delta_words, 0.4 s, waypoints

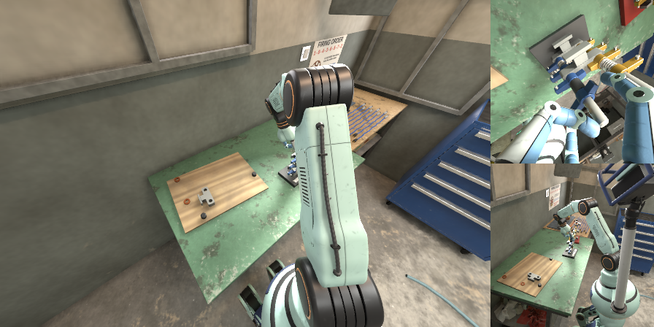R 234 525 570, 44 88 -16, 83 -47 -29, 71, tips 0 28 102, 52 26 147, -40 21 147. Base. Head -37 47. Camera 709, 0 73 69, 100 0 0

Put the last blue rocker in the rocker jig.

R away 2 tipaway 0 close 18t500500498i494497500m510499499 B500500500
